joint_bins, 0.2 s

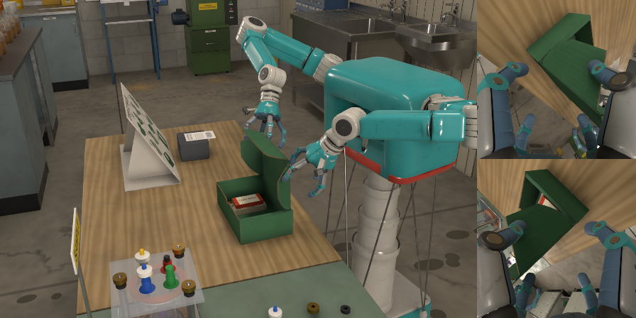R joints 113 65 -98 131 -102 43 117, 420 -89 185, 39 44 -81, -91 35 -24, 96, tips 0 -56 123, 54 0 123, 0 54 123, -54 0 123. L joints 97 79 -86 124 -79 45 68, 447 175 186, 29 -50 -82, 96 15 25, 98, tips 0 58 123, 54 0 123, 0 -54 123, -53 0 123. Torso joints 376. Base. Camera 1068 1129 777, -38 -82 -43, -90 43 -3

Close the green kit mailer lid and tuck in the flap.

129 126 129 129 127 132 135 193 128 128 128 128 128 128 128 128 128 128 128 128 129 127 128 129 123 129 137 193 128 128 128 128 128 128 128 128 128 128 128 128 128 128 128 128
